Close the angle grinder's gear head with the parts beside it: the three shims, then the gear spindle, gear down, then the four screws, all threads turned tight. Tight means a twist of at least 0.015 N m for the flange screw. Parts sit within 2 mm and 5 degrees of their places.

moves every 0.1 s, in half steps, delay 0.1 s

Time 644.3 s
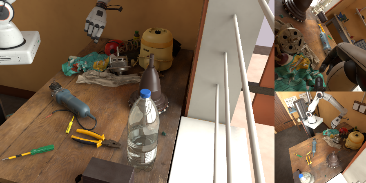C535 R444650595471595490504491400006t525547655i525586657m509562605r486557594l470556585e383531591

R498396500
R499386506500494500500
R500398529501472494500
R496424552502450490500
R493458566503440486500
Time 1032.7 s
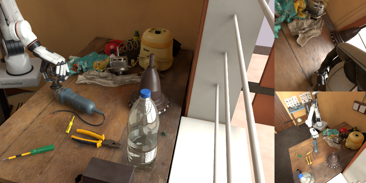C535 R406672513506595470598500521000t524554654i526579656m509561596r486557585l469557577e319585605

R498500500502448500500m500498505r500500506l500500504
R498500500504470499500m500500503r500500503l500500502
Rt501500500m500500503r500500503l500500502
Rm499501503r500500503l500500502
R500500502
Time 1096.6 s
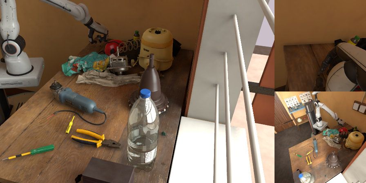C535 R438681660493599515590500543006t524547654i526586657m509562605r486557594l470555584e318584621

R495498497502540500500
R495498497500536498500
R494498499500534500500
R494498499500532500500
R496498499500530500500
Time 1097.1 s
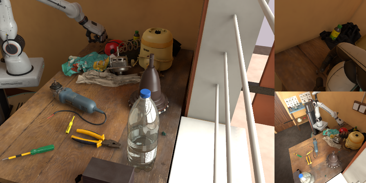C535 R437681660498598520600501507006t524547654i526586657m509562605r486557594l470555584e310584620

R496498499500530498500
R494498499500528498500
R495498497502530500500
R497498497502532500500
R494500499502534499500
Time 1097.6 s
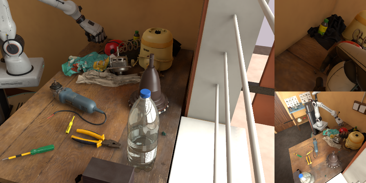C535 R436680659505597523598501478006t524547654i526586657m509562605r486557594l470555584e307584619

R494498499500538498500
R494498499500546498500
R494498499502552499500
R492498498503558497500
R492500498503560497500
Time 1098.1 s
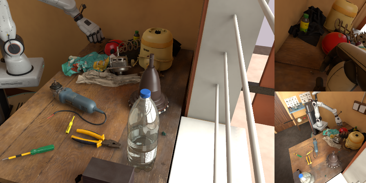C535 R435680659516596522580500440006t524547654i526586657m509562605r486557594l470555584e309584620

R494506501503550497500
R494516501500534500500
R498514500500518502500
hold
hold
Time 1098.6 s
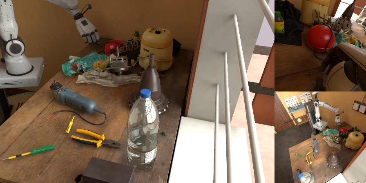C535 R435682659525595516555500416006t524547654i526586657m509562605r486557594l470555584e315584623

hold
R516506504500490500500
R531514509500480500500
R527522508500482500500
R515522506500490500500
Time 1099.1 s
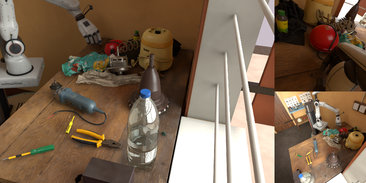C535 R439684660522596518562500422006t524547654i526586657m509562605r486557594l470555584e318584625

R506514501500496498500
R502502500500498498500
R499498498
hold
hold
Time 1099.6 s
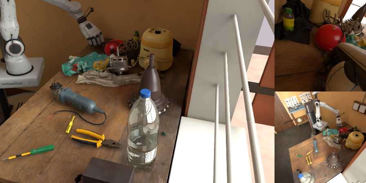C535 R440687661522596519565500424006t524547654i526586657m509562605r486557594l470555584e319584625

R500502500
R500504500
R498504500
R499504498
R499504498
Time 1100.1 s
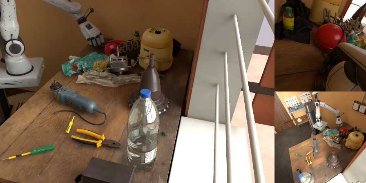C535 R440688661522596519565500424006t524547654i526586657m509562605r486557594l470555584e319584625

R499506498
R500506500
R500498498
R499498498i499500500
hold
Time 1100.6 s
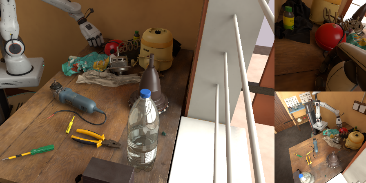C535 R440689661522596519565500424006t524547654i525586656m509562605r486557594l470555584e320584626

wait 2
Rt501500501
Rt500501501i500499500
Rt500504500i500495500
Rt500504500
Rt500504500i501495500
Rt500503500i501495500
R500500500t500503500i501495500
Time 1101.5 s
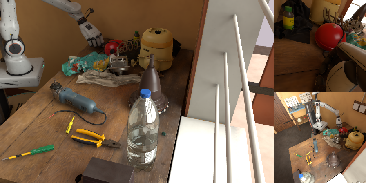C535 R440689661522596519565500424000t524552655i526582657m509562605r486557594l470555584e320584626

Rt500503500i500495500
Rt500503500i500495500
Rt500503500
R499502498t500499500i500499500
Rt500501499i500498498m500500499r500500499
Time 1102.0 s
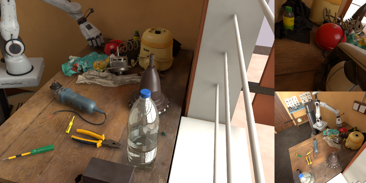C535 R440689661522596519565500424000t524555655i526576657m509562605r486557594l470555584e320584626

Rt500503498i500496497m500500495r500500496l501501497
R500500500i501497498l501501496
Rm500500495r500500496
Rt500502499i500498499m500500496r500500496l500501497
R499500498t500501500m500500496r500500496l500501497
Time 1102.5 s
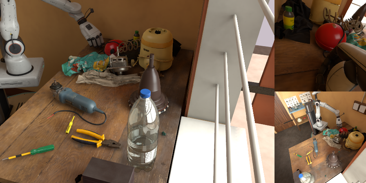C535 R440689661522596519565500424000t524555654i527575656m509562599r486557589l470556580e320584626

Rm500500497r500501497l500501497
Ri500499500r499502498l500500499
R498498500t500502499
R500494500i500498499
R500490498
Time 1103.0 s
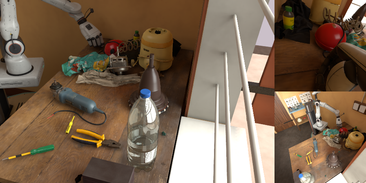C535 R440689661522596519565500424000t525555654i526575657m509562596r486559585l469557577e320584626

R500488498
Ri500499500
R500494500m500500501
hold
R498498500
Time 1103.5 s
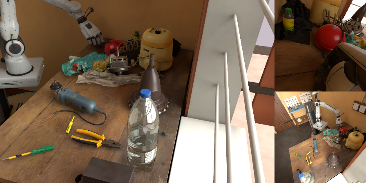C535 R440687661522596519565500424000t525555654i526575657m509562596r486559585l469557577e319584625

hold
R502488499500494502500
R507474497497484503500
R511474496492470508500
R515484499487458511500
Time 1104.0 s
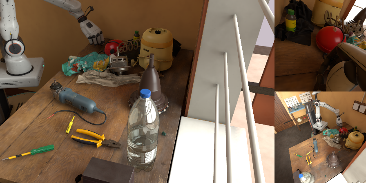C535 R441684661519596519571500430000t525555654i526575657m509562596r486559585l469557577e318584624

R516492500485452511500
R516492500486450509500
R516492500481450510500t500503499i500497499m500500499
R516492502477450509500m500501498r500501499l501500499
R516494504472452508500t501504498m500501497r500501498
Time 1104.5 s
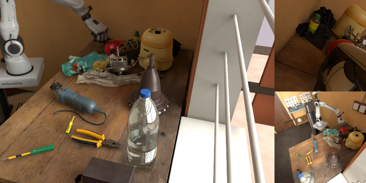C535 R445682660501600506595501469000t524555655i526575657m509562596r486559585l469557577e321585625

R513494505465452508500i501497498r500501497l501501498
R511494507457454507500m500500498
R508496508454458504500m500500498l500501498
R508498510451460501500
R506500510448462496500
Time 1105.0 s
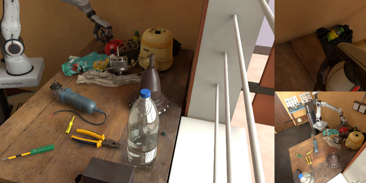C535 R448680660500595468599504511000t525555655i527575657m509563592r486560582l469559574e328586630

R504502507446464492500t500504498i500497499l501500500
R503502507447464488500t500505498
R501504504450464486500
R499506504451464482500
R498508501455468481500r500501499
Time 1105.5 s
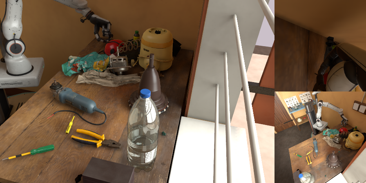C535 R451680660526567430591508542000t524555655i526575657m509563592r486560582l469559574e330587634

R498508500463472481500
R500514498475480486500
R499520498485488492500
R499516498493494496500
Rt501503498i501498499
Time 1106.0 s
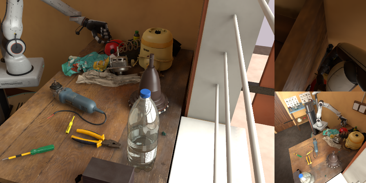C535 R452682660548542423582510556000t524555655i526575657m509563592r486560582l469559574e331588637

Ri500498499m500500502r500499501l500499501
Rm500500503r500499502l501499502
Rm500500503r500499503l501499503
Rm500500503
R499502498
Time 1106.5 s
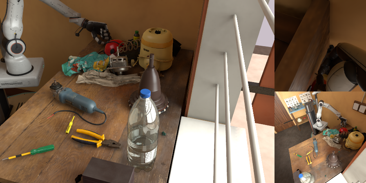C535 R452683660548542423582510557000t525555655i526575657m509563595r486559584l470557577e331588637

hold
R498504500
R498504500
hold
R500502498
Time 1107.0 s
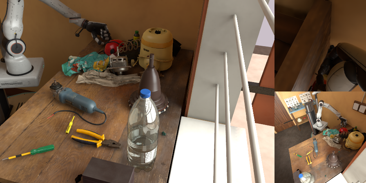C535 R452684660548542423582510557000t525555655i526575657m509563596r486559585l470557577e331588637

R499498498
hold
hold
hold
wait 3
R500500498
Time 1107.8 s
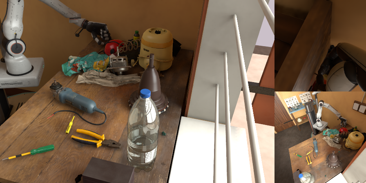C535 R452684660548542423582510557000t525555655i526575657m509563596r486559585l470557577e331588637

hold
hold
hold
R498500500502500500500
R499500498505500503500
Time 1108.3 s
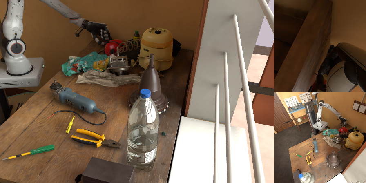C535 R452684660548542423582510557000t524555655i526575657m509563596r486559585l470557577e331588637

R501498496510500509500
R501498496516502512500
R501498496523502516500
R501496494527502518500
R502496492528502521500
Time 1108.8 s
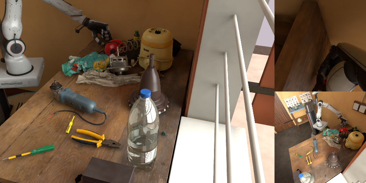C535 R452684660541560431581511557000t524555654i526575657m509563596r486559585l470557577e328586632

R503498495528502521500t501504498m500500499
R503498495528504521500i500497499m500500498r500500499l500500499
R501498494527504518500t502505498m500500497r499501498l500501498
R501498494523502516500r499501497
R501498496518500512500m500500498l500501498
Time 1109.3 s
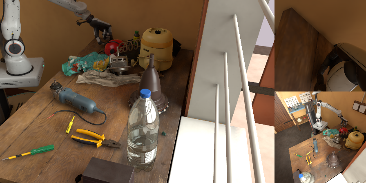C535 R452685660527580447580512559000t524555654i526575657m510563593r485560583l469558575e327586629

hold
hold
hold
R500480498
R500464498
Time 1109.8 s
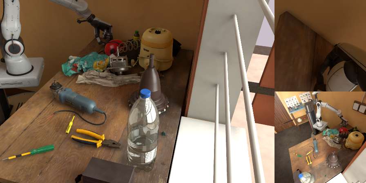C535 R452684660525583450580512559000t525555655i526575657m510563592r485560582l469559574e326586628

R499470498t501504498
Rt500503498i500498499m499500501r500500501l501499501
R500498500m499500503r500499502l501499502
R500498500r500499503l501499502
R498496500m500500503l501499502
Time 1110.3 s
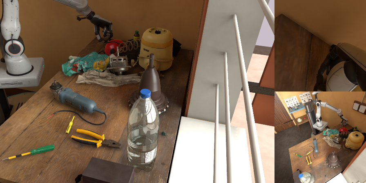C535 R452680660525583450580512559000t524555654i526575657m509562594r486559584l469558576e325585627

R499480498
R500464498
R500454498
R498454500
R498468500
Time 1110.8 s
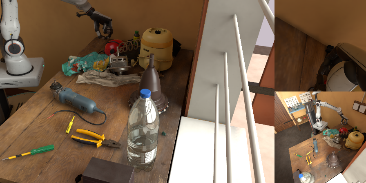C535 R452671660525583450580511559000t524555654i526575657m509562596r486559585l470557577e323585626

hold
hold
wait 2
R499498498
R499492498e500492500
R499482498e502484500
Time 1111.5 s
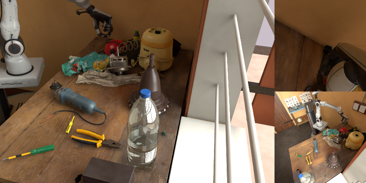C535 R452670660525583450580512559000t524555654i526575657m509562596r486559585l470557577e323584626

R500474500e502474500
R500466500e502468500
R498460500e500462500
R499454498e498460500
R499448498e498458500
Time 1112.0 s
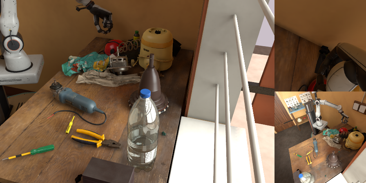C535 R452661660525583450580512559000t524555654i526575657m509562596r486559585l470557577e322575626

R499450498e498458500
R498452500e500458500
R499456498e500458500
R499458498e502458500
R499458498e502458500
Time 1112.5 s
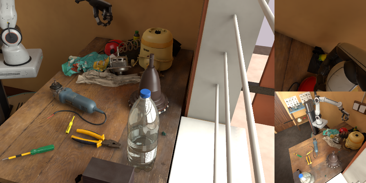C535 R452648660525583450580512559000t524555654i526575657m509562596r486559585l470557577e322563626

R498456500e500458500
R498458500e502458500
R499458498e502458500
R499456498e500458500
R499458498e500460500
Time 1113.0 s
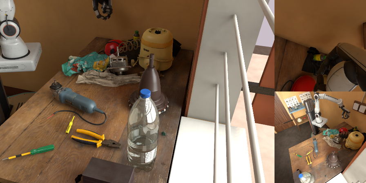C535 R452637660525583450580512559000t524555654i526575657m509562596r486559585l470557577e322552626

R500458498e502460500
R500458498e502460500
R498458500e500460500
R498460500e500460500
R499460498e500460500
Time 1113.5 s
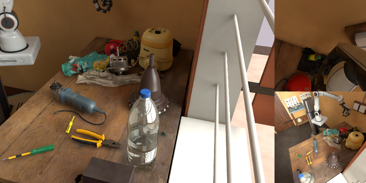C535 R452626660525583450580512559000t524555654i526575657m509562596r486559585l470557577e322541626

R499456498e500460500
R499458498e500460500
R498460500e500460500
R499460498e500460500
R499460498e500460500
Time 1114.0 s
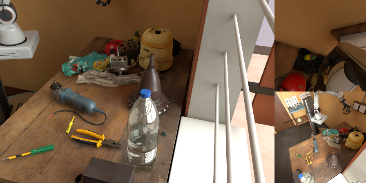C535 R452615660525583450580512559000t524555654i526575657m509562596r486559585l470557577e322530626

R499456498e500458500
R498458500e500458500
R498456500e500458500
R499458498e500460500
R499460498e500460500
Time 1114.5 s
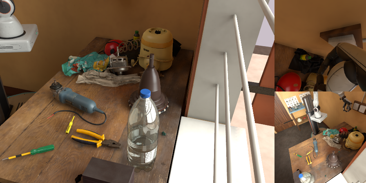C535 R452603660525583450580512559000t524555654i526575657m509562596r486559585l470557577e322518626

R499466498e502460500
R499474498e504464501
R499482498e502476500
hold
hold
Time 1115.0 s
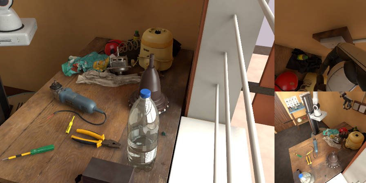C535 R452597660525583450580512559000t524555654i526575657m509562596r486559585l470557577e323511626

hold
B504497500
B514490500
B526481500
B536474500
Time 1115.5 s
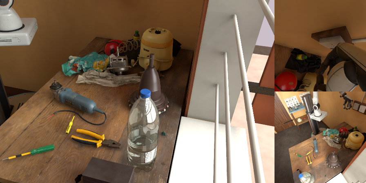C535 R456596658525583450580511559000t524555654i526575657m509562596r486559585l470557577e329511623

B543469500
R502498499 B546467499
B546467499
B542470500
B536474500
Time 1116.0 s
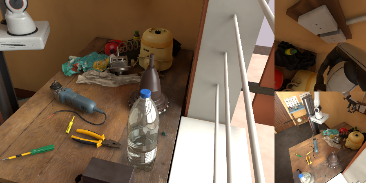C535 R483596644525583450580512559000t524555654i526575657m509562596r486559585l470557577e356511609

B526481500
B514490500
hold
hold
hold
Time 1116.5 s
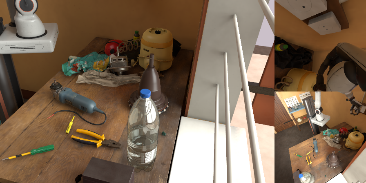C535 R493596639524583450580512559000t524555654i526575657m509562596r486559585l470557577e363511605

hold
hold
hold
hold
R485504486504516501500
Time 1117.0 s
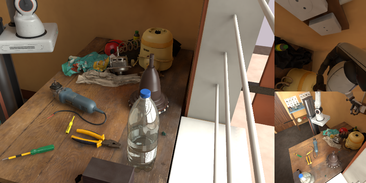C535 R493596639525583450580512559000t524555654i526575657m509562596r486559585l470557577e364511605

R469512472508532502500
R456518459510548502500
R446522448512558503500
R441524443512564501500t501503498
R439526443512566501500t501504498
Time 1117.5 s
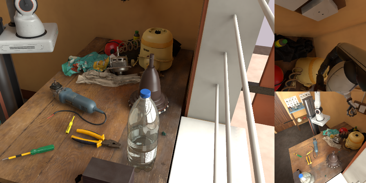C535 R480602628501589454598509519000t524555654i526576657m509562596r486559585l470557577e359510603

R437526442513568499500i500497499m500500499r500500499l500501499
R438526440513566497500m500501498r500501498l500501498
R438526440511566496500m500501497r500501497
R436526440509566496500l501501498
R435526442508564494500m500500498
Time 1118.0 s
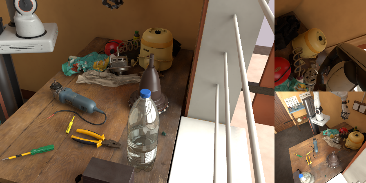C535 R462610613481595474591507459000t524555655i526575657m509563593r486560583l469558575e354510600

R434526439508566492500
R434526441506566491500
R430528439507566489500
R432528441505566489500
R431528443501566488500
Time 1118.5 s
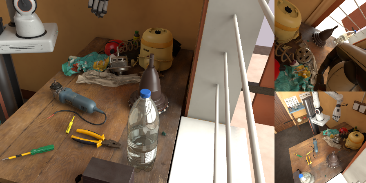C535 R444618599483598495550505414000t524555655i526575657m509563592r486560582l469559574e346510598

R431528443499566487500
R431528443498564489500
R431528445496566489500
R431528445496568489500
R439528445495566495500
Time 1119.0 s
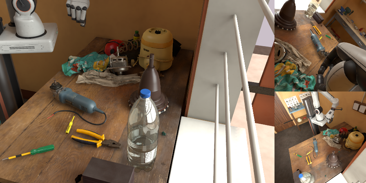C535 R427626584496600503490502401000t524555655i526575657m509563592r486560582l469559574e340511597

R449530439498566500500
R462532436501568502500
R470530434505568505500
R479530433508566508500
R483530432512566509500
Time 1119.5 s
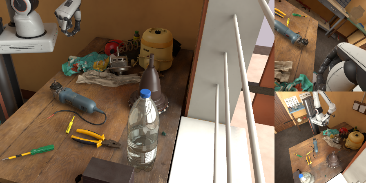C535 R417634567498600510433506426000t524555655i526575657m509563592r486560582l469559574e353510599

R485530433513564505500
R483528432514564503500
R481528432514564501500
R481530432513564499500
R480530434511564496500
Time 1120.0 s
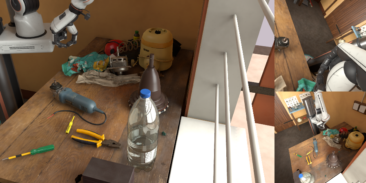C535 R413642549506597524402511481000t524555655i526575657m509563592r486560582l469559574e371513587

R480528436512564494500
R478528435512564493500
R479528440511562490500
R479530440509564490500
R479530440507564487500
